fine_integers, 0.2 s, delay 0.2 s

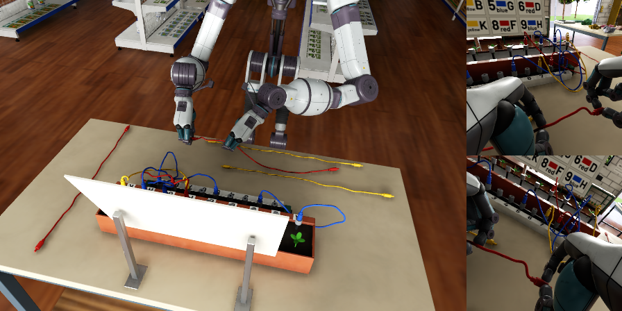R 646 -239 51, 0 10 -99, 100 1 1, 0, tips 25 45 132, 29 70 135, 9 56 78. L 641 -97 56, -5 -52 -85, -100 8 1, 0, tips 24 -44 132, 28 -70 134, 9 -54 84. Base. Camera 1589 101 861, -74 -13 -66, -21 98 4
64567,-23913,5072,-21582,-21816,-1183,0,2495,4463,13232,2894,7011,13519,884,5626,7836,64126,-9678,5551,18261,-19697,5105,0,2446,-4426,13239,2761,-6953,13446,870,-5407,8435,0,0,0

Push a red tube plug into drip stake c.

64519,-23329,5059,-21569,-21806,-1203,0,2625,5628,12689,3011,5731,12716,886,5629,7828,64113,-8777,7037,18226,-19766,5104,1288,2346,-3464,13314,2598,-8156,13561,870,-5399,9311,3,-10,0
